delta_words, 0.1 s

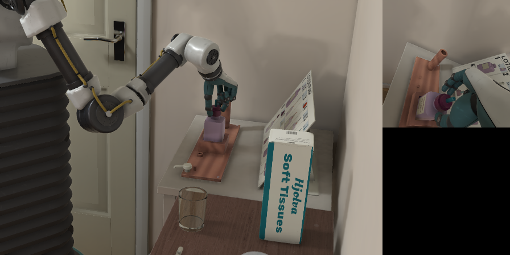R 97 692 1692, 0 100 -1, 56 0 83, 42, tips 15 18 124, 23 76 125, 6 75 125, -10 40 66, -21 39 59. Base. Camera 823, 2 41 91, 100 -4 0

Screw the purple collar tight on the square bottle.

R right 0 ccw 26 tipleft 1 close 1t500499500i500500500m500500500r500500499l500500500 B500500500
